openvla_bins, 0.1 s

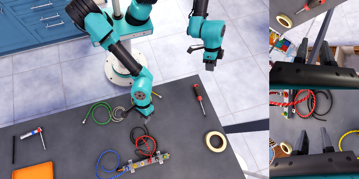R 48 144 778, 9 76 64, -66 -43 61, 30. L 388 -119 782, 27 71 65, 56 -67 49, 30. Camera 1769, -2 -32 -95

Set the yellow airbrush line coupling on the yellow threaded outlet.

136 116 134 143 149 135 81 128 128 128 128 128 128 82
